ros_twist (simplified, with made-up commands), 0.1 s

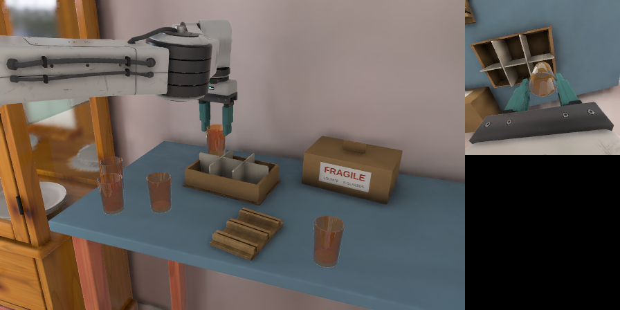R 971 -88 131, 0 0 -100, 2 100 0, 52. Base. Camera 136 -533 461, 83 40 -39, 43 -90 0

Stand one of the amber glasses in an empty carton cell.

twist: {linear: {x: -0.005, y: 0.000, z: -0.124}, angular: {x: 0.00, y: 0.00, z: 0.00}}
gripper: {position: 0.047}
cmd_vel: {linear: {x: 0.000, y: 0.000}, angular: {z: 0.00}}
